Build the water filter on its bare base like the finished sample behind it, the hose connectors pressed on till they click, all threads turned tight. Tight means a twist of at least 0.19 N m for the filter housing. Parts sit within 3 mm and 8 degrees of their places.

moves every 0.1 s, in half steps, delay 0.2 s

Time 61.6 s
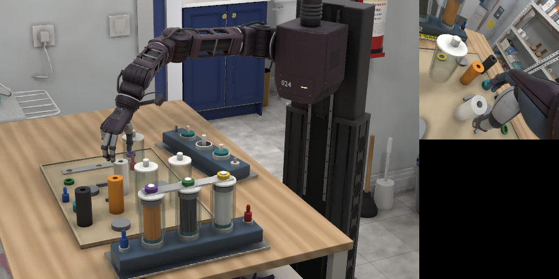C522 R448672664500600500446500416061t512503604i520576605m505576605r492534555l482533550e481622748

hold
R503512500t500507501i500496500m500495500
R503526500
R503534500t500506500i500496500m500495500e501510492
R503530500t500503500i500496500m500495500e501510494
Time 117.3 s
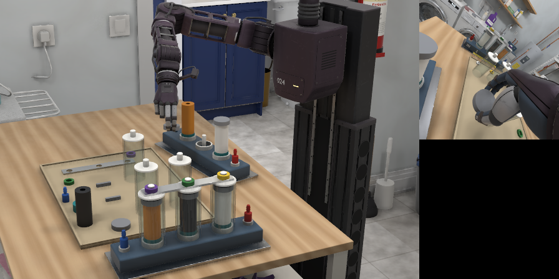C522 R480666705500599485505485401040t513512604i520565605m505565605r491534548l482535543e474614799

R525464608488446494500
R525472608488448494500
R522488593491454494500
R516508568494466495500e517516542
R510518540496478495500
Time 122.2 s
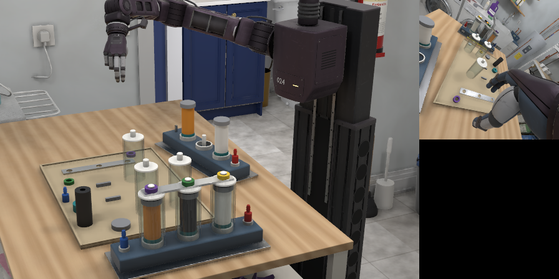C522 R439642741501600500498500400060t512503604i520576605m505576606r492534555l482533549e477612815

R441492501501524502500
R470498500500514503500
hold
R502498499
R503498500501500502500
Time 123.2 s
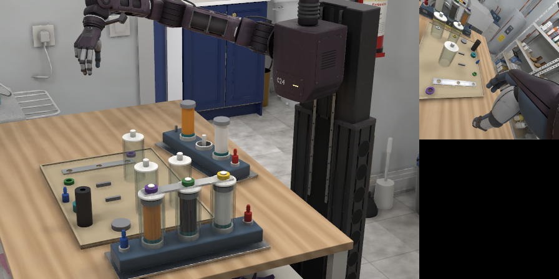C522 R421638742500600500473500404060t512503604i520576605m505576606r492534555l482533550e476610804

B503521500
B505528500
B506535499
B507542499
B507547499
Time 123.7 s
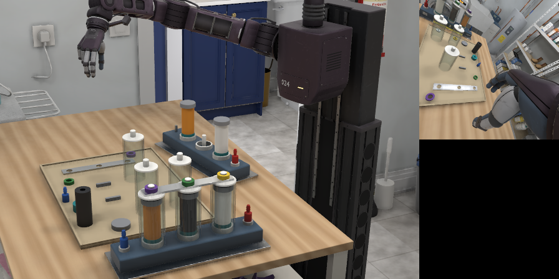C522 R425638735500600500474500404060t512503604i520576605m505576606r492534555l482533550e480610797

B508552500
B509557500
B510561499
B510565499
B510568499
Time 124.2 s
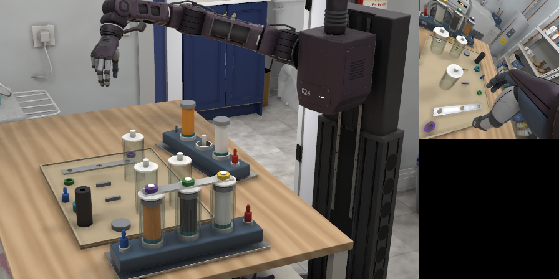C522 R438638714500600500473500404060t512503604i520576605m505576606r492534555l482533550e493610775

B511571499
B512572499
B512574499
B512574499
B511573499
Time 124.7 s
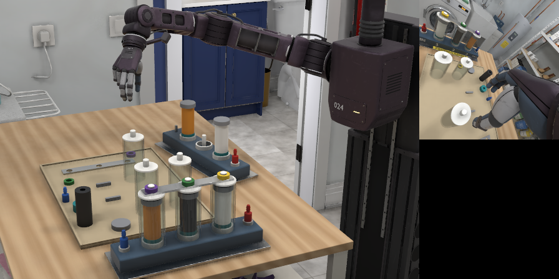C522 R457638683500600500473500404060t512503604i520576605m505576606r492534555l482533550e513610744

B511571499
B511569499
B511566499
B510563499
B509560499
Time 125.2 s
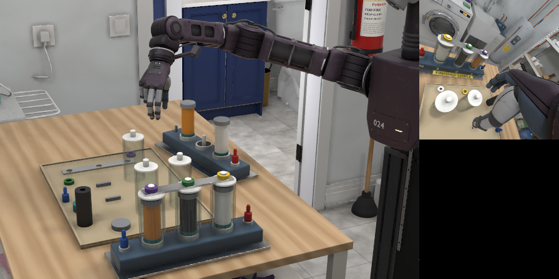C522 R477638650500600500473500404060t512503604i520576605m505576606r492534555l482533550e533610712

B509556500
B508550500
B507545499
B506538499
B505531500
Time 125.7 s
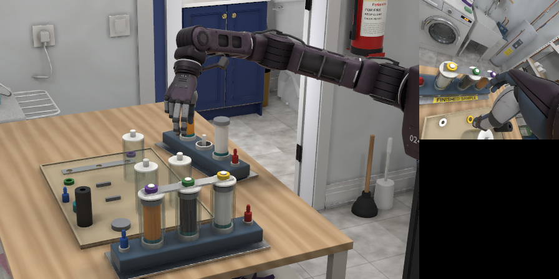C522 R493638624500600500472500404060t512503604i520576605m505576606r492534555l482533550e548610685

B504525500
B503518500
B501510500
B500504499
B500502496
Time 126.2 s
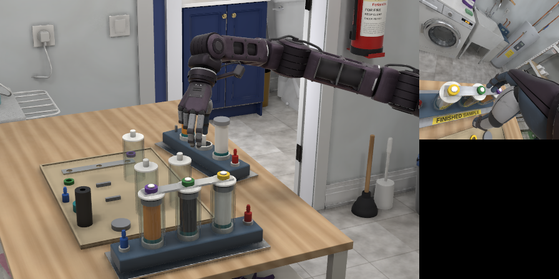C522 R501638610500600500472500404060t512503604i520576605m505576606r492534555l482533550e557610672

B502505490
B502509483
B503513476
B504517471
B505520465
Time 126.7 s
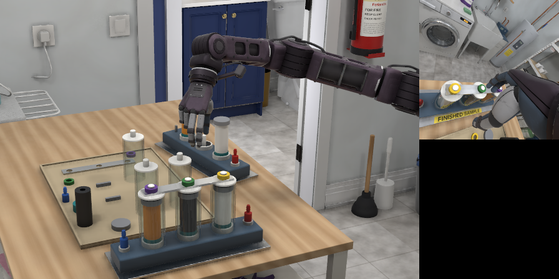C522 R501638613500600500470500405060t512503604i520576605m505576606r492534555l482533550e559610672

B505523459
B506526452
B507529446
B508532442
B509534437
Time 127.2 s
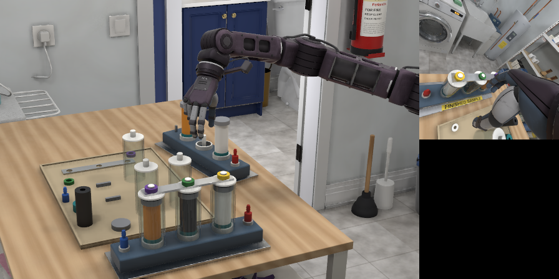C522 R503638626500600500457500410060t512503604i520576605m505576606r492534555l482533550e568610677

B510537433
B511539428
B511541426
B512542422
B512543420
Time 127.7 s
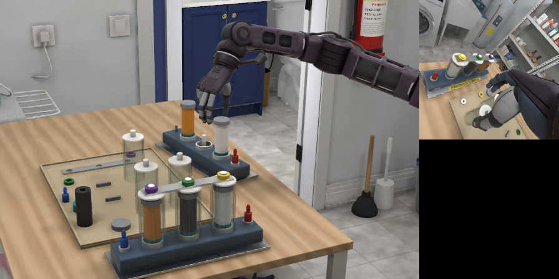C522 R511638648500600500437500422060t512503604i520576605m505576606r492534555l482533550e586610682

B513545416
B513547414
B513547413
B513547413
B514548412
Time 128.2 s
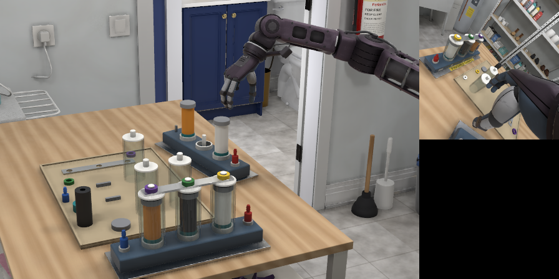C522 R528638673500600500417500445060t512503604i520576605m505576606r492534555l482533550e610610683

B514548412
B513547413
B513547413
B513546415
B513545417
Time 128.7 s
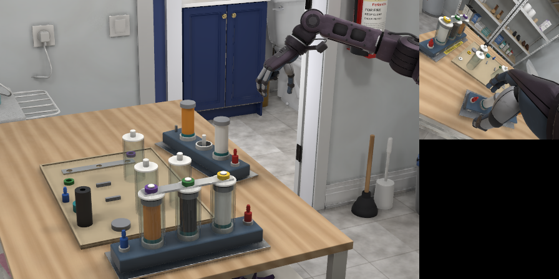C522 R553638691500600500404500474060t512503604i520576605m505576606r492534555l482533550e634610676

B512543421
B511541423
B511539427
B510538430
B509536435
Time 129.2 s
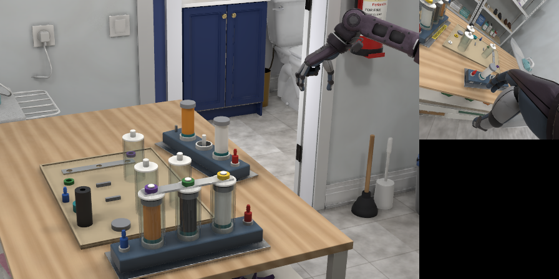C522 R580638702500600500400500504060t512503604i520576605m505576606r492534555l482533550e653610663

B509534438
B508530444
B507528449
R500500500 B506525455
B505522460
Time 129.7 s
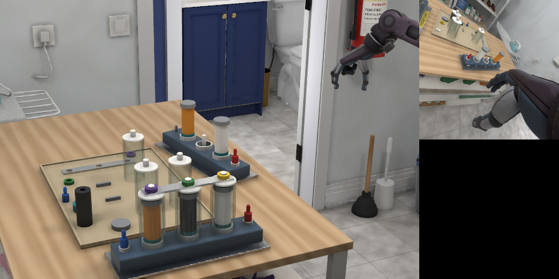C522 R603638704500600500404500527060t512503604i520576605m505576606r492534555l482533550e665610649

B504518467
B503515472
B503512479
B502508485
B501504492
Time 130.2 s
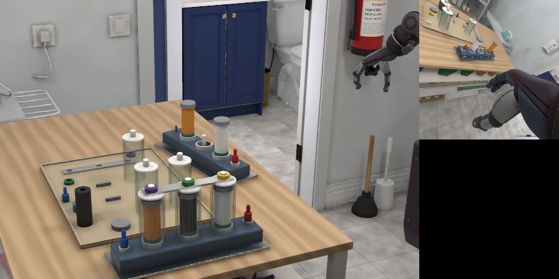C522 R617638702500600500408500540060t512503604i520576605m505576606r492534555l482533550e671610639

B500502497
B501505500
B501511500
B502518500
B503524500
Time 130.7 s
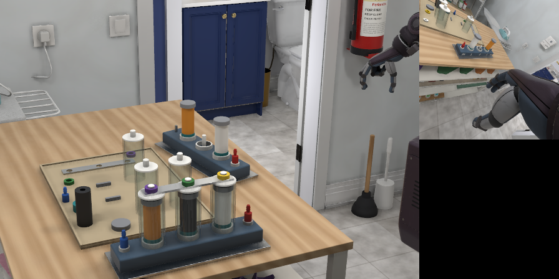C522 R620638702500600500410500543060t512503604i520576605m505576606r492534555l482533550e671610637

B503530500
B504536500
B505541500
B505547500
B505551499
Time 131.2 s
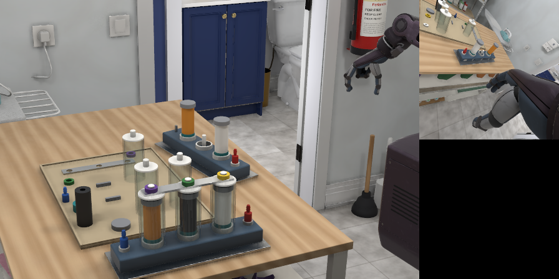C522 R607638696500600500410500543060t512503604i520576605m505576606r492534555l482533550e659610631

B506556499
B507560499
B507563500
B508566500
B508570500
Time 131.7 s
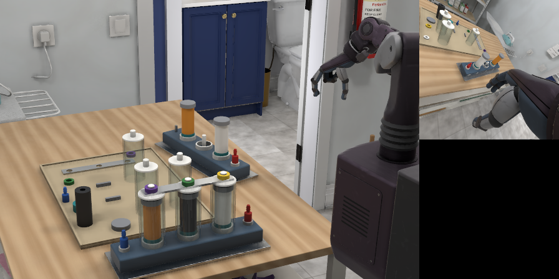C522 R582638685500600500410500543060t512503604i520576605m505576606r492534555l482533550e633610620

B508572499
B508574499
B508575499
B508575500
B508575500
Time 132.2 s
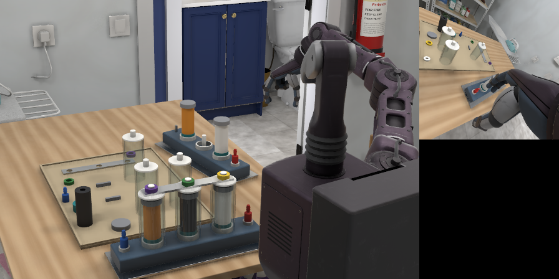C522 R548638670500600500410500543060t512503604i520576605m505576606r492534555l482533550e600610605

B509574500
B509574499
B508573499
B508571499
B507567500
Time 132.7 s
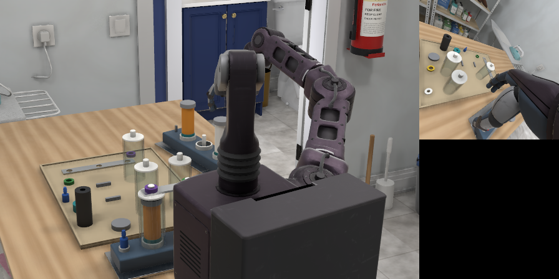C522 R513638654500600500410500543060t512503604i520576605m505576606r492534555l482533550e563610589

B507564500
B507562499
B507556499
B506553500
B505548500
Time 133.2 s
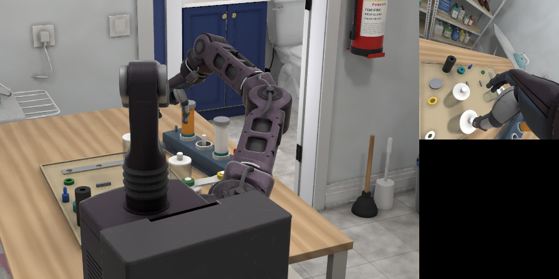C522 R480638640500600500410500544060t512503604i520576605m505576606r492534555l482533550e531610575

B505544500
B504538500
B503532500
B503526500
B503520499
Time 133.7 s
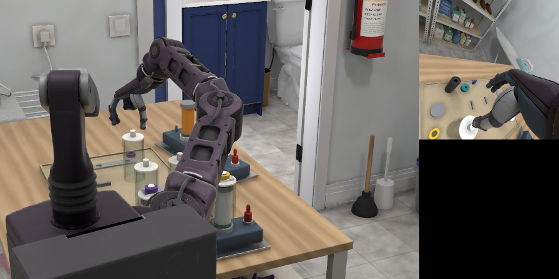C522 R457638629500600500410500544060t512503604i520576605m505576606r492534555l482533550e508610565

B502514499
B500507500
B500502499
B500503495
B500506488
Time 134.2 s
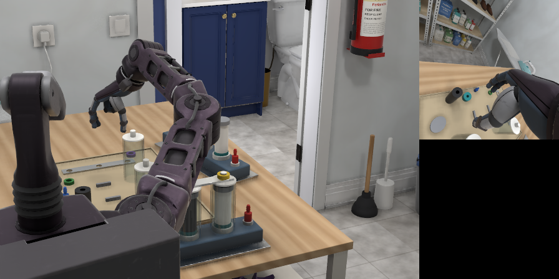C522 R448638626500600500410500544060t512503604i520576605m505576606r492534555l482533550e500610561

B500510481
B501514475
B501518469
B501521463
B501525456
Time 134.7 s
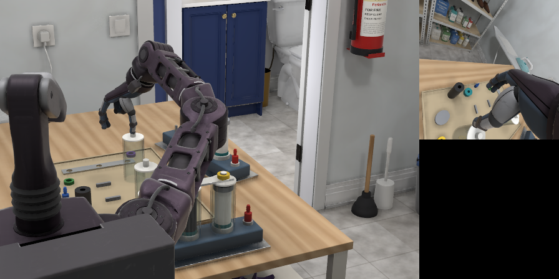C522 R455638624500600500412500548060t512503604i520576605m505576606r492534555l482533550e502610556

B502528451
B502530446
B503533441
B503536436
B503538432
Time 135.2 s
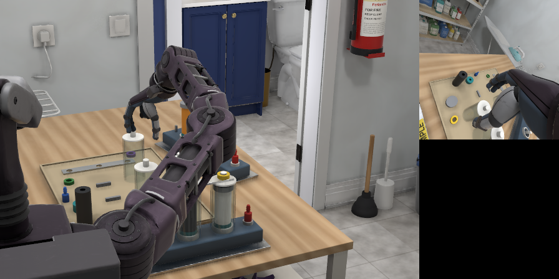C522 R470638617500600500422500562060t512503604i520576605m505576606r492534555l482533550e506610542

B503540428
B504542424
B504544421
B504546418
B505547416
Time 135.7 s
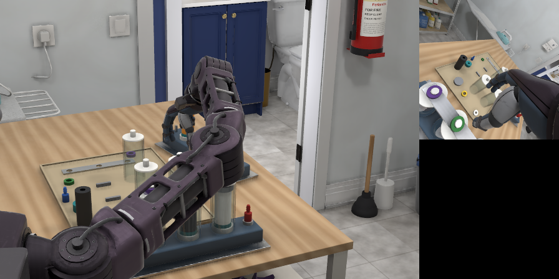C522 R492638600500600500440500580060t512503604i520576605m505576606r492534555l482533550e507610518

B505548414
B505548414
B505549412
B505549411
B505549412
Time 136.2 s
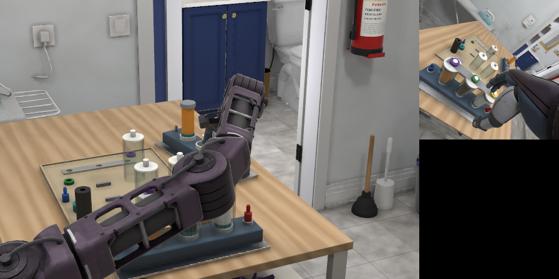C522 R511638573500600500467500594060t512503604i520576605m505576606r492534555l482533550e501610491

B505548414
B505549413
B505547415
B504546418
B504544421
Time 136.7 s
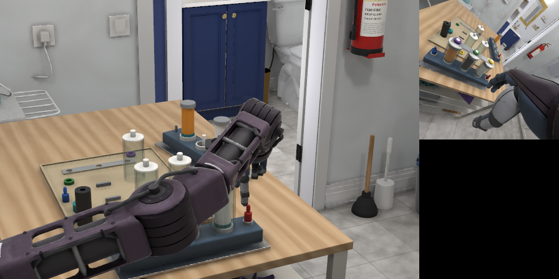C522 R522638540500600500499500600060t512503604i520576605m505576606r492534555l482533550e486610465

B504542424
B504541426
B503539431
B502536436
B502533440
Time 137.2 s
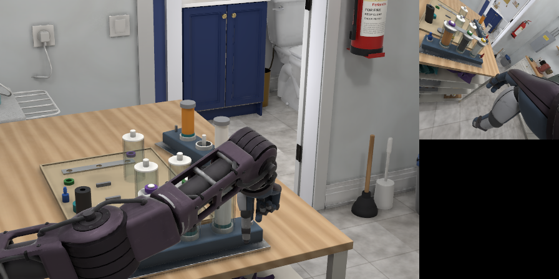C522 R522638509500600500527500596060t512503604i520576605m505576606r492534555l482533550e467610447

B502530445
B502528450
B502525455
B502522461
B501518467
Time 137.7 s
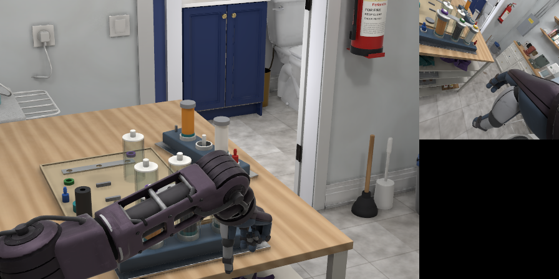C522 R516638486500600500547500588060t512503604i520576605m505576606r492534555l482533550e449610438

B500515474
B500511481
B500508487
B500504493
B500502498
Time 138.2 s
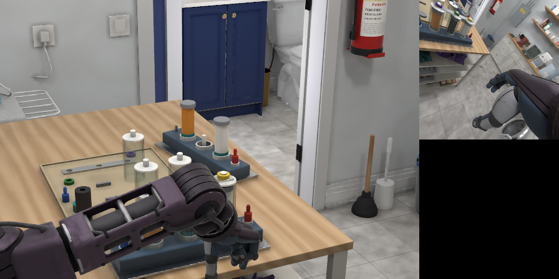C522 R511638475500600500557500582060t512503604i520576605m505576606r492534555l482533550e439610434

B500505500
B500512500
B499519500
B499525500
B498531500
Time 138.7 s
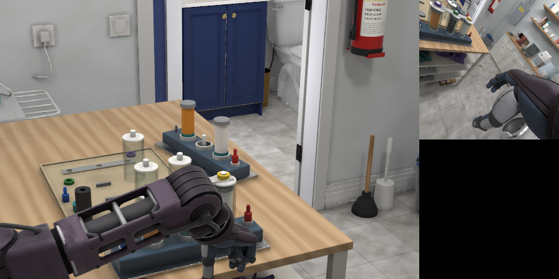C522 R510639475500600500558500581060t512503604i520576605m505576606r492534555l482533550e437610436

B498537500
B498543500
B498548500
B497552501
B497556500
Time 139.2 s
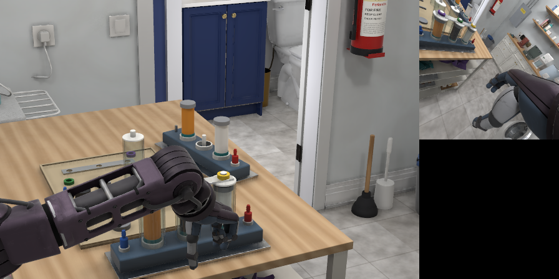C522 R503638492500600500558500582060t512503604i520576605m505576606r492534555l482533550e430610452

B498560500
B497564500
B497567500
B496570500
B496571500
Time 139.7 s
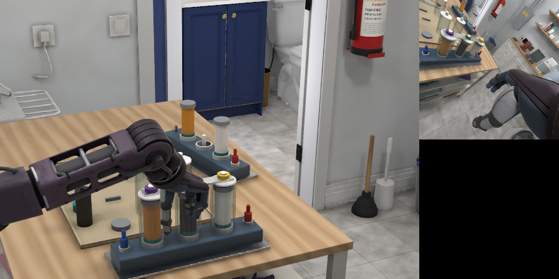C522 R492638520500600500558500582060t512503604i520576605m505576606r492534555l482533550e419610480

B496574501
B497575500
B497575500
B496576500
B496575500
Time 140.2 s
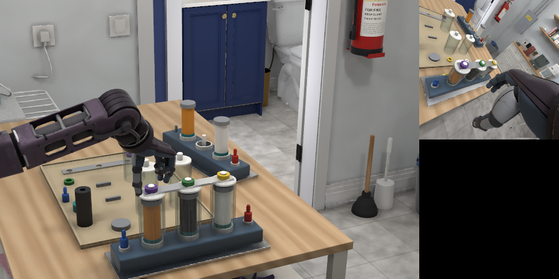C522 R476638555500600500558500582060t512503604i520576605m505576606r492534555l482533550e403610515

B496574500
B497573500
B497571501
B497569500
B496566500
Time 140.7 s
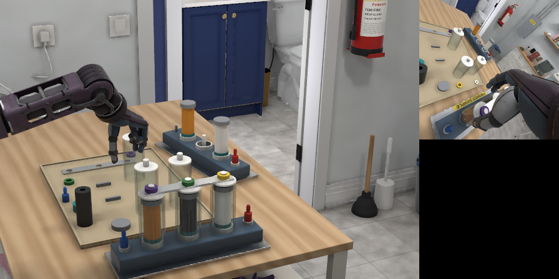C522 R460638591500600500558500582060t512503604i520576605m505576606r492534555l482533550e388610552

B497562500
B497559501
B498554500
B498549500
B498543500
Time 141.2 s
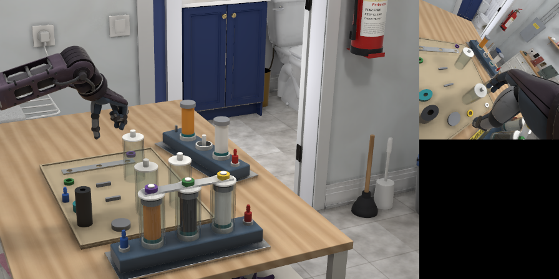C522 R447638623500600500558500582060t512503604i520576605m505576606r492534555l482533550e374610583

B498539500
B498533500
B498528500
B499522500
B499515500
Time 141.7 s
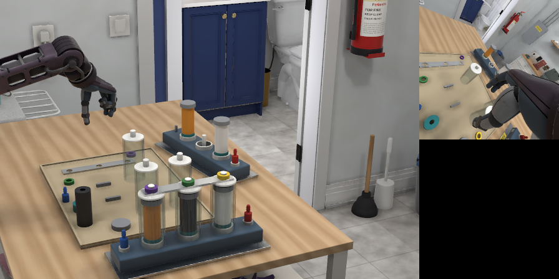C522 R438638643500600500558500582060t512503604i520576605m505576606r492534555l482533550e366610604

B500509500
hold
hold
hold
hold
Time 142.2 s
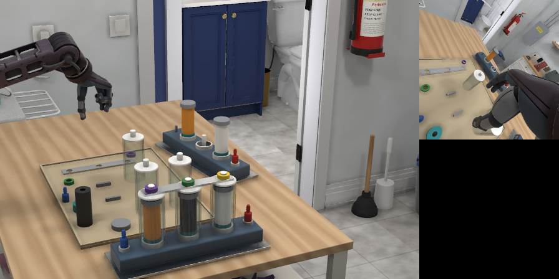C522 R435638650500600500558500582060t512503604i520576605m505576606r492534555l482533550e363610611

hold
R493510488t500499500m500501500
R491528467
R487552445
R487570435500498500500
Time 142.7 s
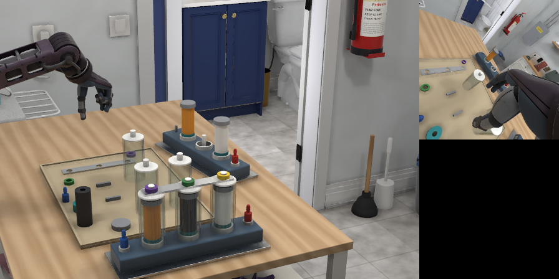C522 R435639650500600500558500582060t512503604i520576605m505576606r492534555l482533550e363610610

R484584432
R483590430500498500500
R484588432500498500500
R487582435
R487568450e485524476
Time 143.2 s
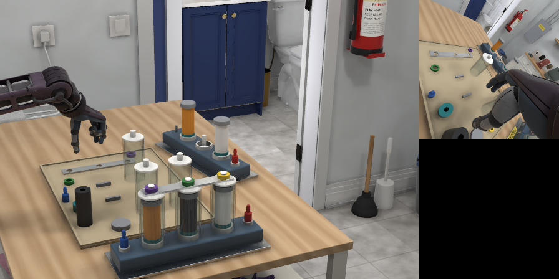C522 R433656634500600500557500582061t512502604i520576605m505576606r492534555l482533550e358620598

R491552467
R494528485
hold
hold
hold
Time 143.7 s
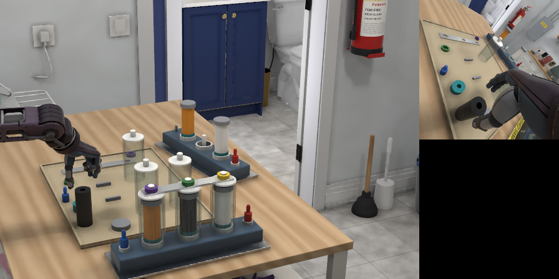C522 R430671623500600500556500583061t512502604i520576605m505576606r492534555l482533550e354626592

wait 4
R498512501t500505500i500495500m500495500
R497526500
R497534500t500505500i500495500
R498530501t500505500i500495500m500495500
R498524501t500504500i500495500m500495500
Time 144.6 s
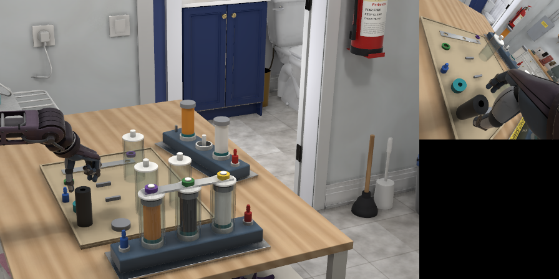C522 R431674623500600500556500583054t512506604i520572605m505573606r492534555l482533550e354627592

R498516501t500504500i500495500m500495500
Rt500504500i500495500m500494500
Rt500504500i500495500m500494500
Rt500504500i500495500m500494500
Rt500504500i500495500m500494500
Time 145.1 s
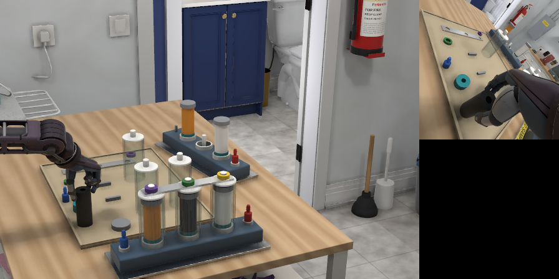C522 R431679623500600500556500583042t512511604i520565605m505566606r492534555l482533550e354629592

Rt500504500i500495500m500494500
Rt500499500i500499500m500494500
Rt501504500i500498500m500498499
Rt501511498i499496499m500496498r500500498l500500498
Rt501518496i499493498m500495497l501500498
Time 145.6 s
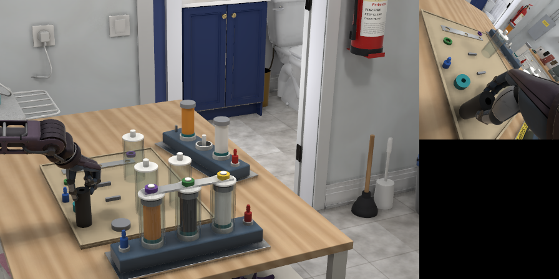C522 R431679623500600500556500583033t512514605i520560606m505559606r492534555l482533550e354629592

Rm500494497r500500497
Rt501516497i499491498m500491497l501500498
Rr500500498
Rt500515497r500500498l500500498
R502490509500502500500
